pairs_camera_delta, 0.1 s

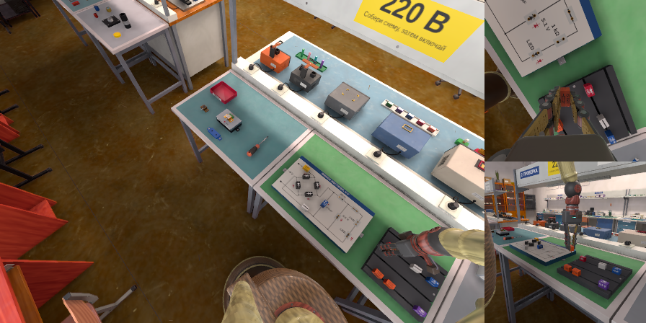R 614 369 862, -1 46 89, 94 -30 16, 19. Base. Camera 1054, 0 -45 -89

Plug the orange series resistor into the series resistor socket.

position x=-7 y=-15 z=+8 rotation rx=+0.0 ry=+4.5 rz=+8.9 grip=-19 | base forward=+0 left=+0 turn_left=+0.0
